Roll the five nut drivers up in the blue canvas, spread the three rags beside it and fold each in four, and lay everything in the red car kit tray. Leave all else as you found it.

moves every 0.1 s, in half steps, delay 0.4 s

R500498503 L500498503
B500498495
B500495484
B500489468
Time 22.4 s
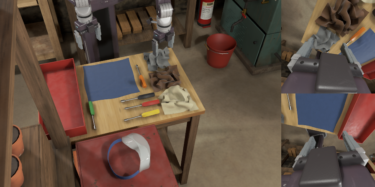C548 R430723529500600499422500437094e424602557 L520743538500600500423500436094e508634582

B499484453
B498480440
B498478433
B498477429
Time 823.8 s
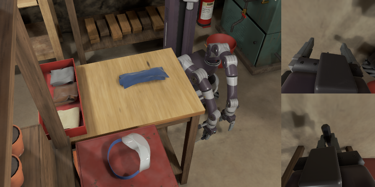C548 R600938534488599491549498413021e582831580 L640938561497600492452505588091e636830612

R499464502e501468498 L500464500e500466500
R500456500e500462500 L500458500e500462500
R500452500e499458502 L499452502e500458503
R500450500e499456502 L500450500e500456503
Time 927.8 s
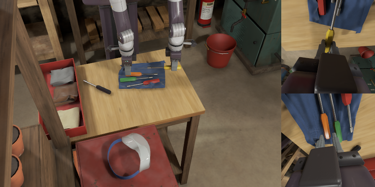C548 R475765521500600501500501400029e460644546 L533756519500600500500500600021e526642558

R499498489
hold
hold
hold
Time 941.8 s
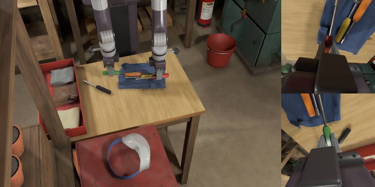C548 R455758511500600500500500400021e445638541 L515761509499600500486500599021e513651554

R556512502 L529488503501508498500
R547512503 L516492503500506500500
R539512504500502500500 L507494504500504500500
R534510503 L503496503
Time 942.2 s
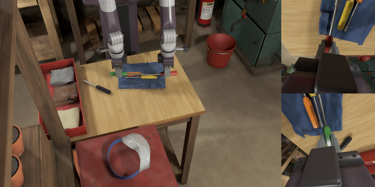C548 R465761512500600501499501400021e452642542 L525758510500600500495500600021e520647555

R530508502 L502496501500502500500
R523506501 L502496501
R514504502
R507500501
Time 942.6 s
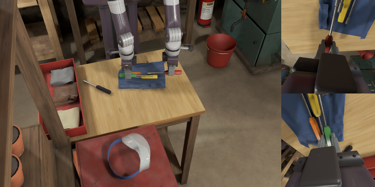C548 R476764513500600500497500400021e458647544 L529756510500600500499500600021e522647556

hold
hold
hold
hold
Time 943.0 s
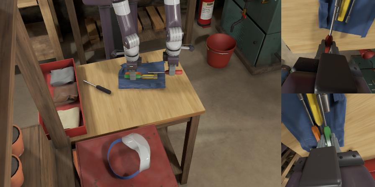C548 R481766513500600500497500400021e461650545 L530756510500600500500500600021e523646556

R500500503
R500502503
R499506502
R499508502
R499508502
R499506502
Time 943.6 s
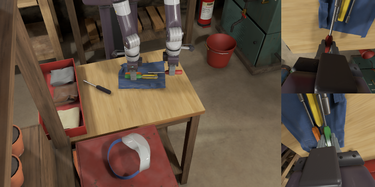C548 R482766513500600500497500400021e462650545 L530756510500600500500500600021e523647556

R499506502
R499506502
hold
hold
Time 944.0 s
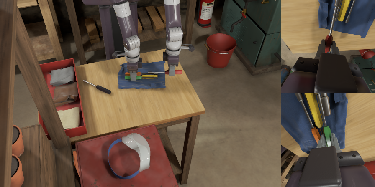C548 R482768513500600500497500400021e462652545 L530756510500600500500500600021e523647556

hold
hold
R499498502500500500510
R499498502500500500506
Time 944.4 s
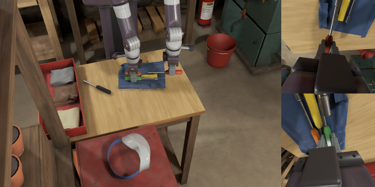C548 R482770513500600500497500400021e462654545 L530756510500600500500500600021e523647556

hold
hold
hold
hold
hold
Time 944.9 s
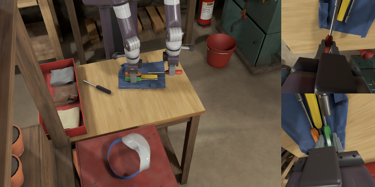C548 R482770513500600500497500400027e462654545 L530756510500600500500500600021e523647556

hold
R499490502
R499482502
R499476502
R497474500500500500503
R485470496500506500500 L495498503
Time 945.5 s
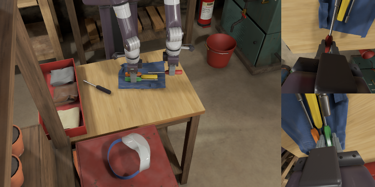C548 R482769513500600500497500400027e462654545 L530756510500600500500500600021e523647556

R469472490500512500500 L489498504
R447472482500518500500 L480500502
R430474478500524500504 L473502501
R423480474500528500500 L468504504
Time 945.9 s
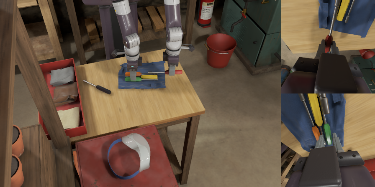C548 R481765512500600500496500400030e461650545 L530756510500600500500500600021e523647556

R424486472500528500500 L465502504
R425496471500528500500 L461504506
R425504471502530501504 L454506508
R427510472500530503500 L444508510
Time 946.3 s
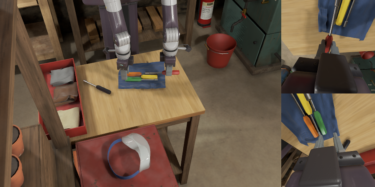C548 R469759508500600500481500402034e454644543 L525757510500600500500500600021e520647555

R430512472499528502500 L438510511
R443514478499522502500 L443510512
R460514485499516502500 L451510511
R482510493 L462512507
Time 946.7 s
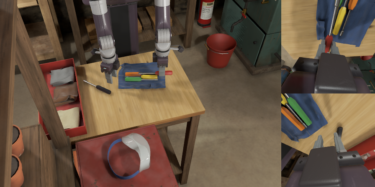C548 R453759501501600501460501408038e443643538 L516758511500600500500500600021e515647555

R496506499 L471514507
R502502501 L479512506
R500502503500500500500 L486508504
L493504502
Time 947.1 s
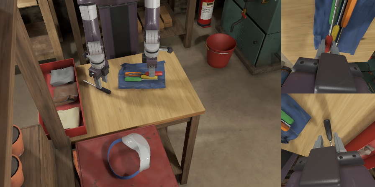C548 R442762497500600501447501415038e435647535 L504761513500600500500500600021e507648555

hold
hold
R503498503
hold
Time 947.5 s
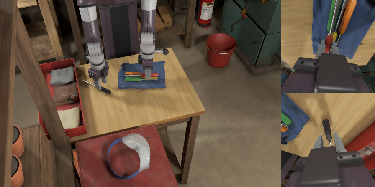C548 R442764496500600500447500415038e435648535 L500764514500600501500499600021e504650555

L500498503
hold
hold
hold
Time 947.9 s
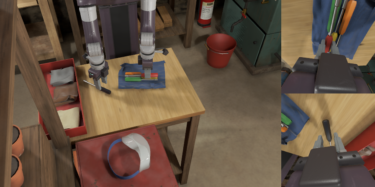C548 R442764496500600500447500415038e435648535 L500764514500600500500500600021e504650555

L500500503
L499504502500502500500
L497508503
L497508503
L497508503
L500506503
L500504503
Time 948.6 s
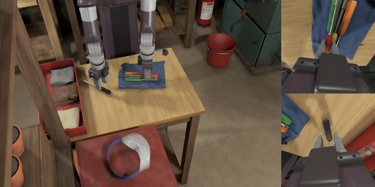C548 R442764496500600500447500415038e435648535 L500765514500600501501499600021e504651555

L500504503
L500504503
L502504501
L502502501
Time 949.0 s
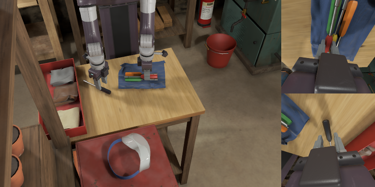C548 R442764496500600500447500415038e435648535 L499767514500600501501499600021e503653554

L500498503
hold
hold
hold
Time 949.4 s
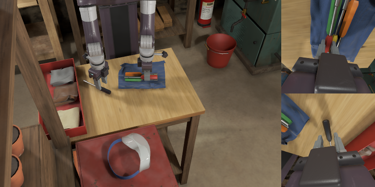C548 R442763496500600500447500415038e435648535 L499768514499600501501499600021e503654554

hold
hold
L502496501
L502496501498502499510
L500498503498502499506
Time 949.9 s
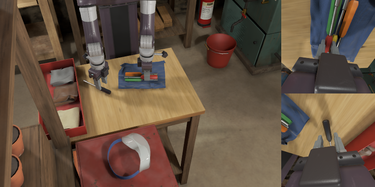C548 R442764496500600500447500415038e435648535 L499768514500600501501499600021e503654554

L500498503500500500500
hold
hold
hold
hold
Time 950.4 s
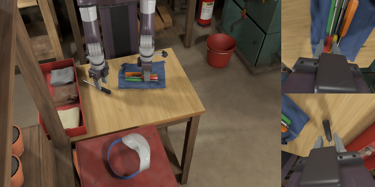C548 R442764496500600500447500415038e435648535 L499767514500600500502500600027e503653554

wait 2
L500492503
L500488503500500500503
L500484503
L500480503
L500478503
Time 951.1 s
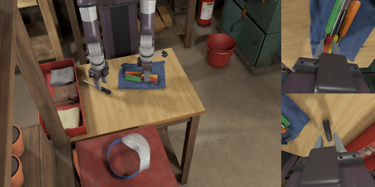C548 R442764496500600500447500415038e435648535 L499767514500600500502500600027e503654554

L502478501
R500500503 L511478499
R500504503 L524480497500500500503
R502508501 L539480494
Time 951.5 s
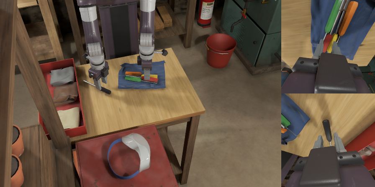C548 R442764496500600500447500415038e435648535 L499764514500600500502500600030e503651555

R502510501500500500497 L552480491500500500503
R503510503 L556482490
R502512504 L557484491498498499500
R500514503 L556486492
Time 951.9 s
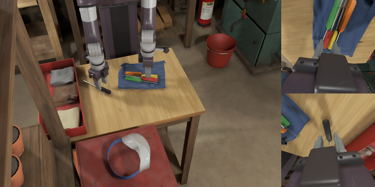C548 R442764496500600500447500415038e435649534 L502760513500600500502500600032e505647555

R500514503 L555488494
R500512503 L554492495
R500512503 L551492496
R499512502 L541494498
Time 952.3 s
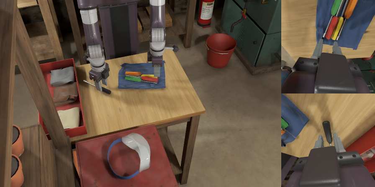C548 R442767496500600501447501415035e435651534 L513757511500600500501500600035e512646555

R499508502 L531496500
R500502500 L516496500
hold
R500498503 L500498503
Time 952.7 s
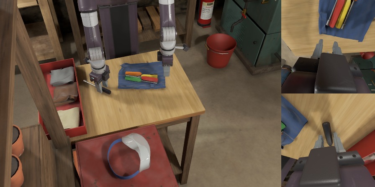C548 R442770497500600501447501415035e435654534 L525755510500600500501500600035e519646556

hold
R500498503500500500464
hold
hold
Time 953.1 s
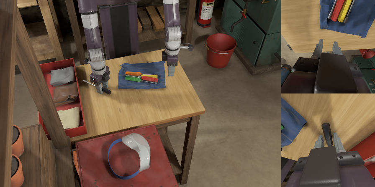C548 R442772496500600501447501415035e435656533 L529754509500600500501500600035e522646556

hold
hold
hold
hold
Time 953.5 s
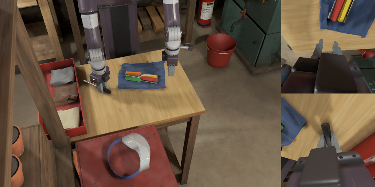C548 R442772497500600501447501415021e435656533 L529754509501600500501500600035e522646556

hold
R502482501500498500500
R506466502500496500500 L503498503
R509456505500496500500 L506496505
R512456508500494500500 L506496508499500502504
R519460508500490500500 L509496508
R528468510500488500500 L512496508500500500504
R538474517500486500500 L515496510500500500500
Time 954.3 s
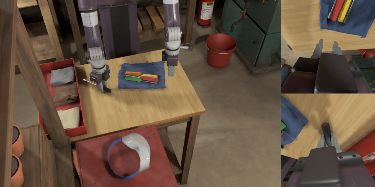C548 R443768496500600500448501415021e435652534 L529754509501600500501500600035e522646556

R547474519500482500500 L518494510500500503503
R556476524500480500500 L518494510
R560478525500480500500 L518494510497500503504
R562486526501480498500 L518494510497500503500
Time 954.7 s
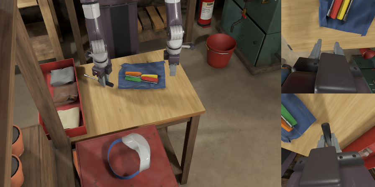C548 R447760498500600500454500411021e438645536 L531754510500600500501500600043e523645557

R565490526501480498500 L516494509
R567496526500482500500 L512496510500500503500
R570500525500484500500 L511496509500500503505
R578502529501484498500 L509496508500500503500
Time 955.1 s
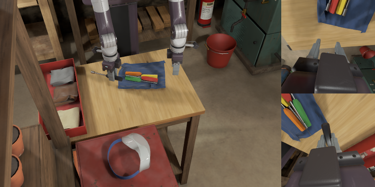C548 R458756502500600500467500406021e445641540 L535753512498600499501501600050e526644558

R583502528500484497500 L508496509
R580506529498486499500 L508496509499500502500
R573506528500486500500 L506496508497500503505
R557504522501490498500 L503496505
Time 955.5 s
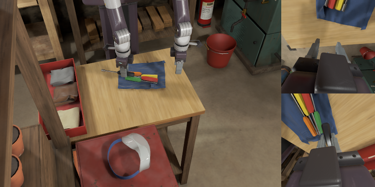C548 R473755507499600500480500402021e455641544 L538753514496600499501501600055e529642559

R542502515500494497500 L502496504
R522502508
hold
hold
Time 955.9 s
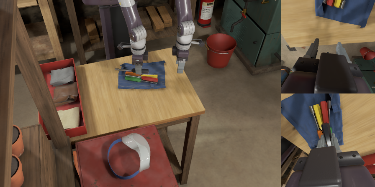C548 R491756513499600500491500400021e465645549 L540752515494600498501502600060e531642559

R496496502500498500500
hold
R499498502500500500500
R499500502
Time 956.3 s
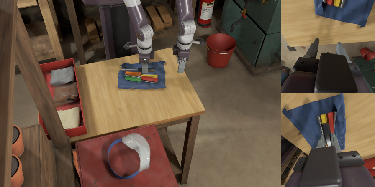C548 R497757515500600500494500400021e468647551 L540752515494600498501502600060e532641560

R500506503500502500500
R505512504
R507520504500504500500
R510522503500506500500
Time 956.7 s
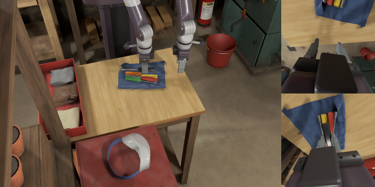C548 R497757515500600500494500400021e468647551 L540752515494600498501502600060e532641560

R509520505
R507514504498502499500
R503506503498502499500
hold
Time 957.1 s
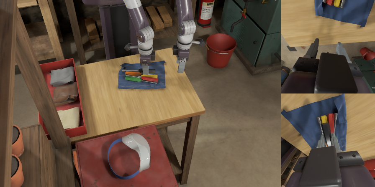C548 R498760515500600501492501400021e469650551 L540752515494600498501502600060e532641560

hold
hold
hold
hold
